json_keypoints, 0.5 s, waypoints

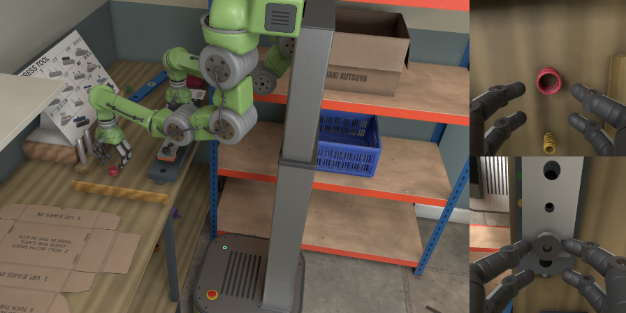R 338 -177 86, 0 0 -100, 100 9 0, 33, tips 19 -24 146, 18 24 147, -18 23 146, -18 -23 146. L 507 62 47, -1 0 -100, 100 -10 -1, 47, tips 18 32 147, 18 -32 147, -18 -32 147, -18 32 146. Base. Camera -97 1131 985, 13 -78 -62, -98 -19 3
{"right": {"points": [338.6, -176.5, 205.6, 312.0, -179.0, 85.7, 364.4, -174.0, 85.5], "thumb": [18.6, -24.2, 146.4], "index": [18.4, 24.4, 147.0], "middle": [-18.4, 23.1, 146.0], "ring": [-18.4, -23.1, 146.0]}, "left": {"points": [507.6, 61.9, 166.8, 540.4, 59.1, 46.6, 473.3, 65.6, 47.1], "thumb": [18.4, 31.5, 146.7], "index": [18.4, -31.8, 146.8], "middle": [-18.4, -31.7, 147.1], "ring": [-18.4, 31.9, 146.5]}, "base": [0.0, 0.0, 0.000]}

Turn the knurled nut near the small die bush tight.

{"right": {"points": [353.6, -165.3, 205.6, 343.7, -189.9, 85.6, 363.0, -140.5, 85.6], "thumb": [18.6, -24.0, 146.4], "index": [18.4, 24.9, 146.9], "middle": [-18.4, 23.9, 146.7], "ring": [-18.4, -23.8, 146.6]}, "left": {"thumb": [18.4, 31.4, 146.7], "index": [18.4, -31.9, 146.8], "middle": [-18.4, -31.8, 147.0], "ring": [-18.4, 32.3, 146.5]}, "base": [-0.1, 0.0, 0.000]}
